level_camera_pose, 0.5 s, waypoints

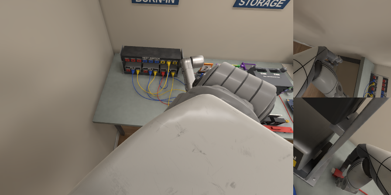R 314 740 696, 5 100 0, 5 0 100, 5, tips 16 37 133, 17 68 134, 7 47 76, -11 44 69. L -269 700 -127, 40 -15 90, 56 -74 -38, 104, tips 9 10 133, 25 -112 135, 6 -113 135, -11 -113 131. Base. Head -47 59. Camera 751, 0 85 52, 100 0 0
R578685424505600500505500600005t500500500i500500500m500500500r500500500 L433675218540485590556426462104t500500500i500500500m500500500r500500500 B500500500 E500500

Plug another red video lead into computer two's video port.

R579685424480598501505500600011t499495501i499504501m500500499r500501498
